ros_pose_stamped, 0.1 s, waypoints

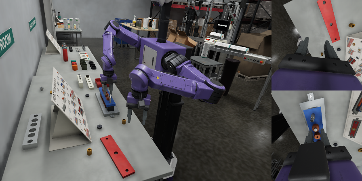R 430 66 117, 1 1 -100, 100 0 1, 28. L 401 470 179, 0 0 -100, 88 -48 0, 54. Base. Camera 677 1049 635, -37 -82 -44, -92 37 8
right_pose: {position: {x: 0.4303, y: 0.0659, z: 0.1170}, orientation: {x: 0.707, y: 0.707, z: 0.005, w: 0.001}}
right_gripper: {position: 0.0277}
left_pose: {position: {x: 0.4011, y: 0.4702, z: 0.1791}, orientation: {x: 0.860, y: 0.510, z: 0.002, w: 0.001}}
left_gripper: {position: 0.0538}
base: {forward: 0.0000, left: 0.0000, turn_left: 0.000}

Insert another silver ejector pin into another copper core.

right_pose: {position: {x: 0.4450, y: 0.0327, z: 0.1390}, orientation: {x: 0.706, y: 0.709, z: 0.002, w: -0.002}}
left_pose: {position: {x: 0.4018, y: 0.4700, z: 0.1785}, orientation: {x: 0.864, y: 0.504, z: 0.001, w: 0.001}}
base: {forward: -0.0008, left: 0.0000, turn_left: -0.001}
